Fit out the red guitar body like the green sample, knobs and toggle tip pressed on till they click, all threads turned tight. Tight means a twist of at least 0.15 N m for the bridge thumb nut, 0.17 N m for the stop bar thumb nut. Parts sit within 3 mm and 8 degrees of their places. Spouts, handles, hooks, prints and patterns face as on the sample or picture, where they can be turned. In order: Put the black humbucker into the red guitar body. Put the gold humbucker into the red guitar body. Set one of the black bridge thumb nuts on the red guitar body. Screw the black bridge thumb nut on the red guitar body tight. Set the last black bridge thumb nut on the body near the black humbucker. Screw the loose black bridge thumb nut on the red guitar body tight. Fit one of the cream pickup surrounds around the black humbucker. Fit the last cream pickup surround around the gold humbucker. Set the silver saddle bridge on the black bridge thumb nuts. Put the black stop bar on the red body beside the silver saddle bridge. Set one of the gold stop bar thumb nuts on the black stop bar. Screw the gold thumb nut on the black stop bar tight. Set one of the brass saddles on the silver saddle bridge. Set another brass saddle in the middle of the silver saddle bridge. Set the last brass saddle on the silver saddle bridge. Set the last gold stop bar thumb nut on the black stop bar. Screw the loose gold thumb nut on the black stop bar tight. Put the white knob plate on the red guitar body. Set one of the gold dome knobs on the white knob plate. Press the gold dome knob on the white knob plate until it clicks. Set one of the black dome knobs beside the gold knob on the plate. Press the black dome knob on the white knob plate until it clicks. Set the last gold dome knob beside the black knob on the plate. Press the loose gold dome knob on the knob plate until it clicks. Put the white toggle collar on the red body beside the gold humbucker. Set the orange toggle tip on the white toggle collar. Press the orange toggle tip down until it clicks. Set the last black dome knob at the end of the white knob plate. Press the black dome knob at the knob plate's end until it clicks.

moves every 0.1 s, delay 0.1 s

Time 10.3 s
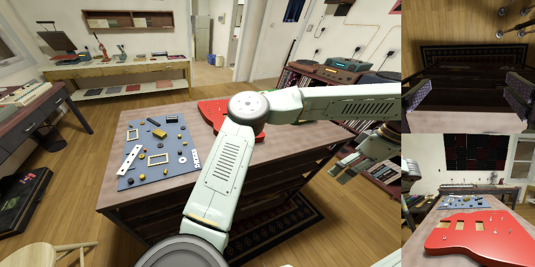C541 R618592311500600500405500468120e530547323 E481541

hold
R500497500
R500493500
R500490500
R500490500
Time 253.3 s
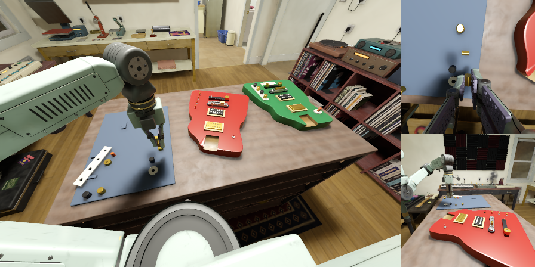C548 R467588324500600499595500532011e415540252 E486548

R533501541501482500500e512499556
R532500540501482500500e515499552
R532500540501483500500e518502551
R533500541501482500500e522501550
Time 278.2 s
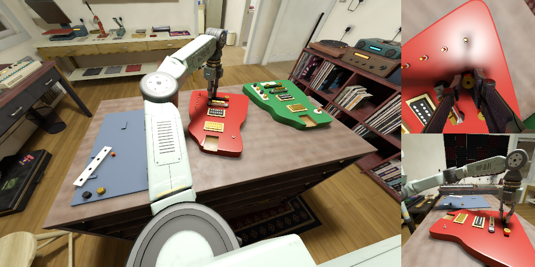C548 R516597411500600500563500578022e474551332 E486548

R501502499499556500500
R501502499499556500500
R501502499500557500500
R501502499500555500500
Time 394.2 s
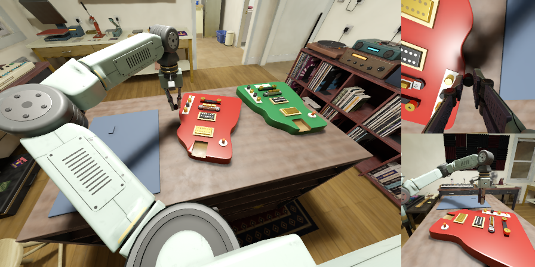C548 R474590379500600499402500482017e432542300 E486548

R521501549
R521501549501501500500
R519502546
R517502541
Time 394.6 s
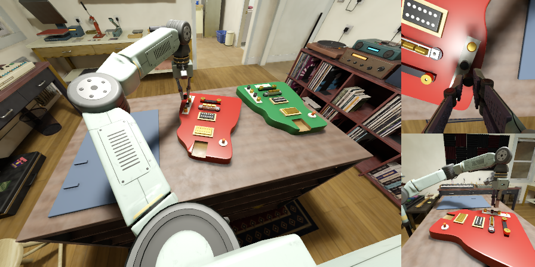C548 R483589399501600499401500483017e448545318 E486548

R512501528
R506501516
R501501507
R499501502
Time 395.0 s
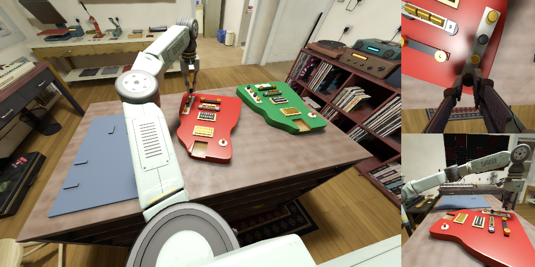C548 R489590411500600499401500483017e463548327 E486548

hold
hold
hold
R500502500
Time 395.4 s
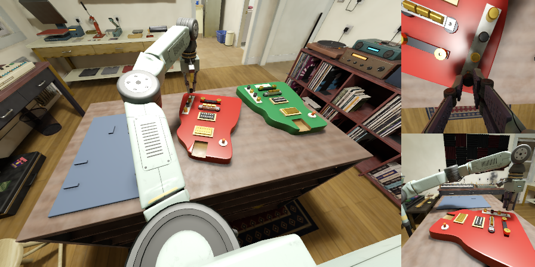C548 R489590412500600500401500483017e463548327 E486548

R500505501
R499508501
R499509501
R499511500
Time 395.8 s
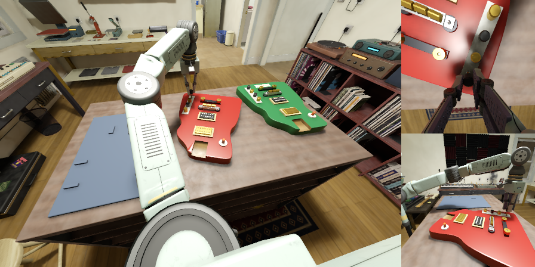C548 R489592412500600500401500483017e463549327 E486548

R500512500
R500513500
R500511500
R500509500
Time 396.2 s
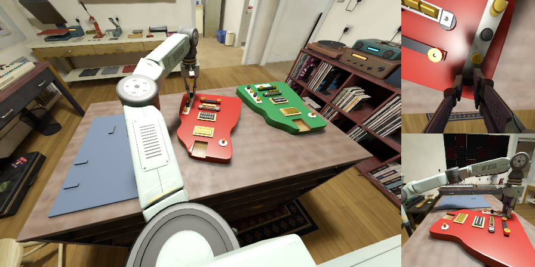C548 R489597412500600500401500483017e462551327 E486548

R500504500
hold
hold
R499504500500500500510
R499504500500500500509
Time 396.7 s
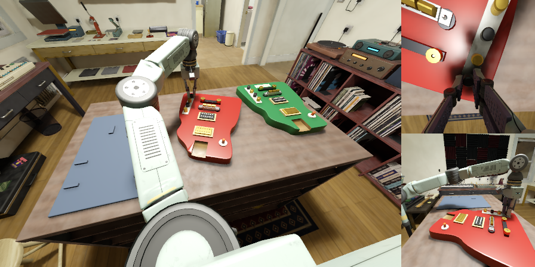C548 R489598412500600500401500483017e461552327 E486548

hold
R501500500
hold
hold
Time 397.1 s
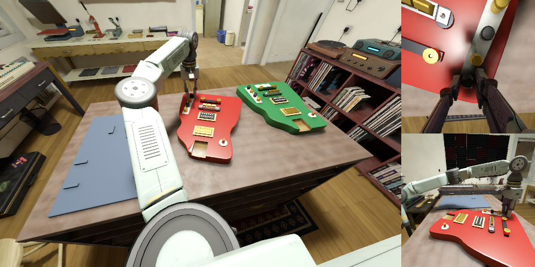C548 R489599412500600500401500483026e460552327 E486548

R500499500
R500497500
R500493500
R500489500
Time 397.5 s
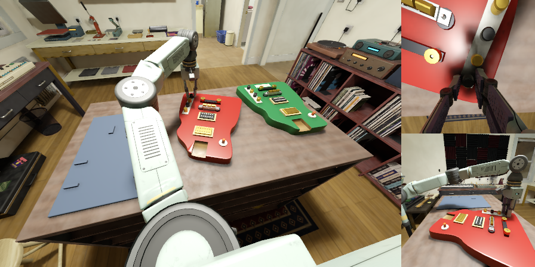C548 R489598412500600500401500483026e460552327 E486548

R500488500
R500491500
R500495500
hold
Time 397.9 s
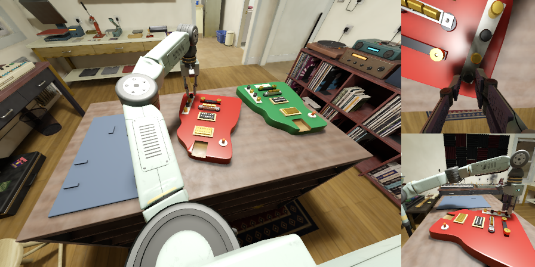C548 R489594412500600500401500483026e462550327 E486548

hold
R500500500500500500474
hold
hold
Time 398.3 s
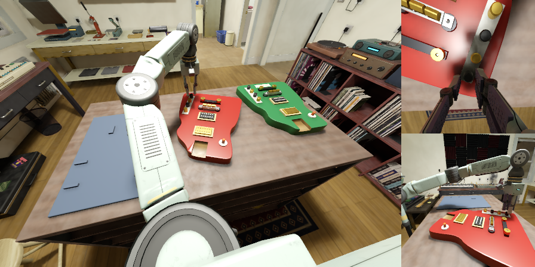C548 R489594412500600500401500483025e462550327 E486548

hold
hold
hold
hold
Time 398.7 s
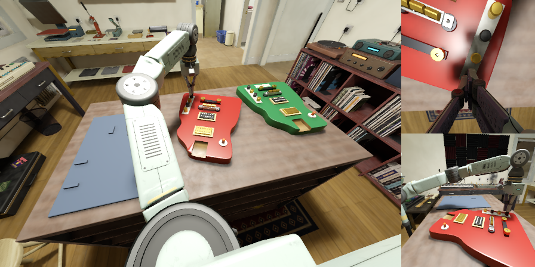C548 R489594412500600500401500483000e462550327 E486548

R500501500
R500502500
R499505500
R499507500
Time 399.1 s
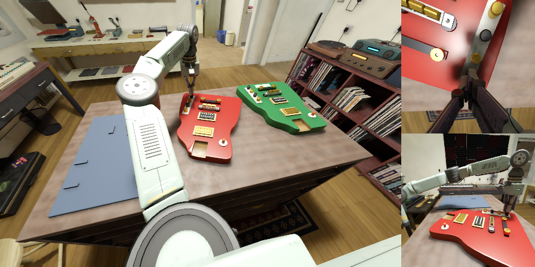C548 R489594412500600500401500483000e462550327 E486548

R500509500
R501510500
R500514500
R500518500
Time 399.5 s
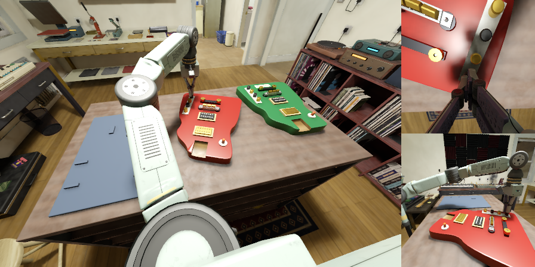C548 R489595412500600501401500483000e461551327 E486548

R500520500
R500523500498500500500
R500525500
hold
hold
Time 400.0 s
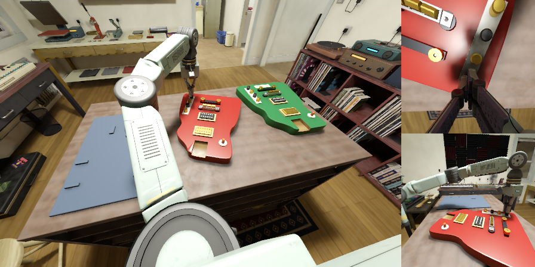C548 R489596413500600502401501483000e460551328 E486548

R500523500
R500519500
R500508500
R500496500
R500481500
R499467498500500500540
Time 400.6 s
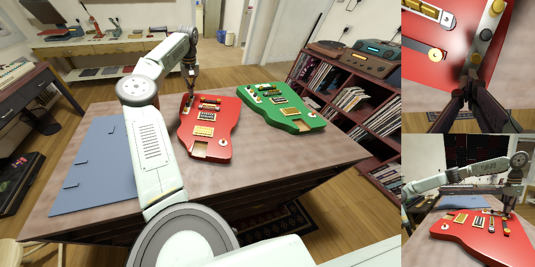C548 R489595412500600500401500483000e462550327 E486548

R496462492500500500540
R492465485500500500540
R484469474500500500540
R478472464500500500540e464478471
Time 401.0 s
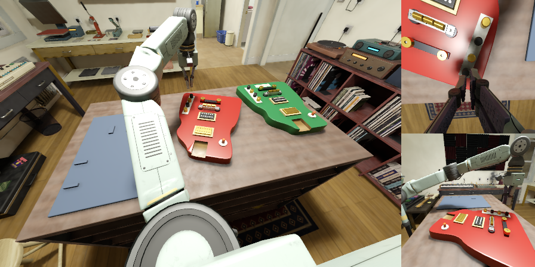C548 R487581409500600500401500483010e463544325 E486548

R476482461500500500540
R478491464499500500540
R485498475499500500540
R492500487499500500535
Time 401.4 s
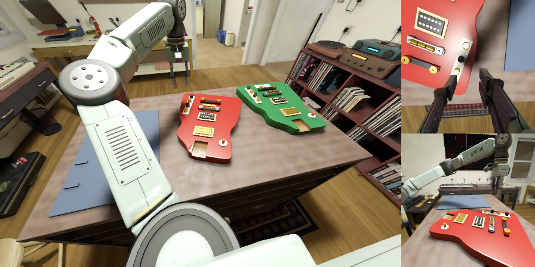C548 R478573394500600501401500483045e447537313 E486548

R498501494
hold
R500500500
hold
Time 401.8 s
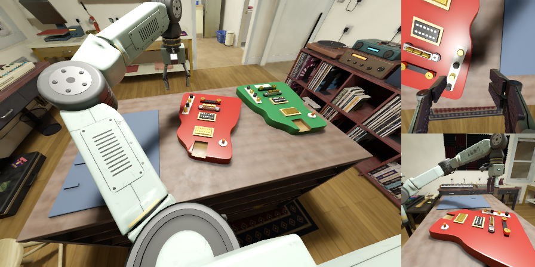C548 R476573390500600500401500483080e444537309 E486548

hold
hold
hold
hold
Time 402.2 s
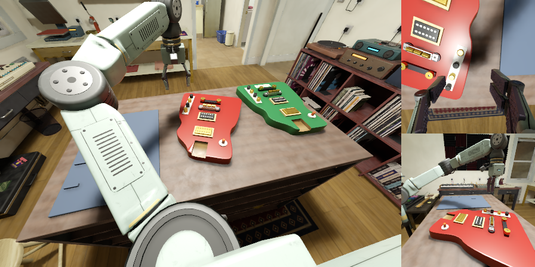C548 R476573391500600500401500483080e444537310 E486548

hold
hold
hold
hold
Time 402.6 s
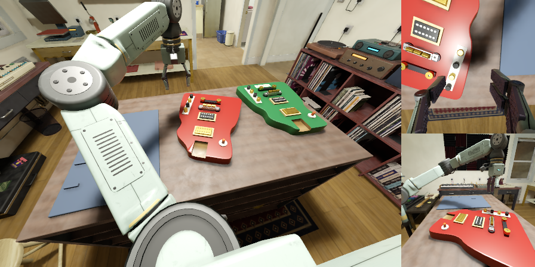C548 R476573391500600500401500483080e444537310 E486548

done
